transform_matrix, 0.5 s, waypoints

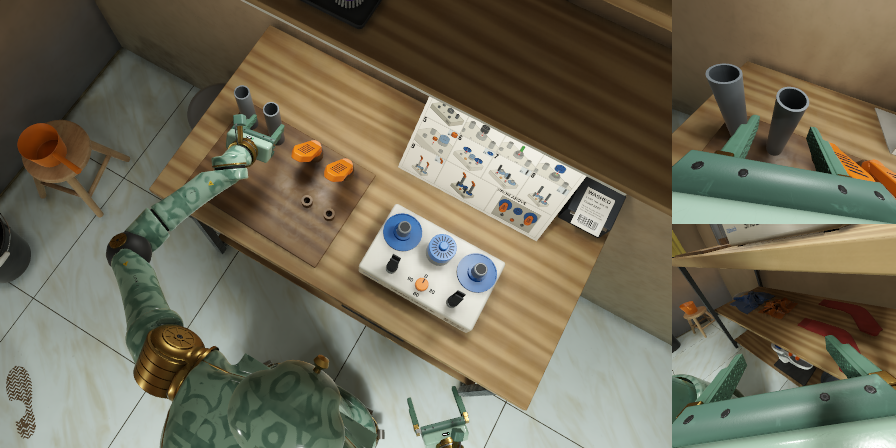R 287 -258 702, 68 63 -37, 70 -71 5, 110. L 642 450 949, 85 13 -51, 15 -99 0, 66. Base. Camera 144 -47 2266, 26 15 -95, 51 -86 0
right matrix: 0.236 0.698 0.676 0.287 0.295 -0.714 0.634 -0.258 0.926 0.050 -0.375 0.702; gripper: 0.110
left matrix: 0.508 0.150 0.848 0.642 0.078 -0.989 0.128 0.450 0.858 0.001 -0.514 0.949; gripper: 0.066
base: 0.000 0.000 0.000

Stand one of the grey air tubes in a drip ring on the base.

left matrix: 0.508 0.151 0.848 0.679 0.079 -0.989 0.129 0.454 0.858 0.001 -0.514 0.924
base: 0.000 0.000 -0.001
